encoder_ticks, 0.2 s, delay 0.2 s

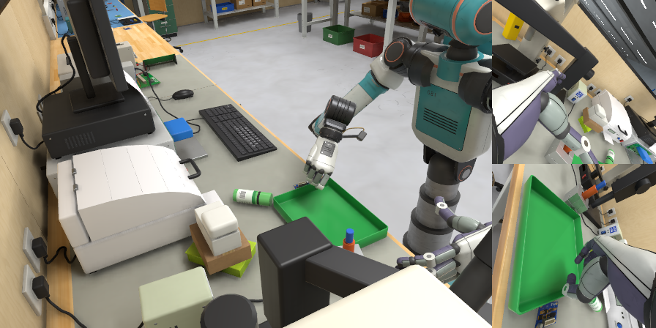R joints 35 28 -38 133 29 -96 -1, 449 -64 921, 27 -22 -94, 62 78 -1, 8, tips 17 29 105, 18 68 105, 7 36 82, -9 31 76, -18 31 67. L joints 24 27 33 114 74 -80 59, 521 331 1114, 37 -91 -17, -92 -39 9, 93, tips 14 37 105, 21 -131 99, 4 -132 103, -13 -132 99, -32 -124 77. Torso joints 378. Camera 932 648 1567, -30 -78 -55, -91 41 -9
2451,2365,1617,3563,2379,957,2037,8,17,29,105,18,68,105,7,36,82,-9,31,76,-18,31,67,2317,2360,2419,3344,2885,1138,2715,93,14,37,105,21,-131,99,4,-132,103,-13,-132,99,-32,-124,77,378

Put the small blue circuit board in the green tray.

2410,2501,1736,3532,2654,1083,1835,12,17,26,104,18,69,105,6,36,85,-9,31,77,-18,32,70,2317,2360,2419,3344,2885,1138,2716,93,15,37,104,21,-131,99,4,-132,103,-13,-133,99,-32,-124,77,378
